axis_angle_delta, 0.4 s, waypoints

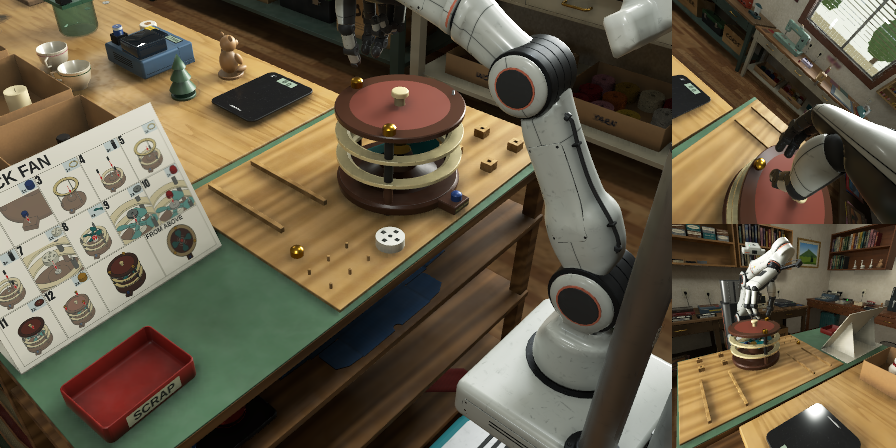R 659 -97 277, 0 0 -100, 16 -99 0, 33, tips 21 39 176, 33 93 177, 9 93 178, -14 57 94, -30 56 85. Base. Camera -240 860 883, 56 -54 -62, -71 -70 -3

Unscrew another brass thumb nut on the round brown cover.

position: 1.6 0.4 -3.9; rotation: -0.55 -0.61 -0.57 0.7; gripper: 3.2; thumb: 0.0 0.1 0.0; middle: 0.0 0.0 0.0; ring: 0.0 0.0 0.0; little: 0.1 0.0 0.0
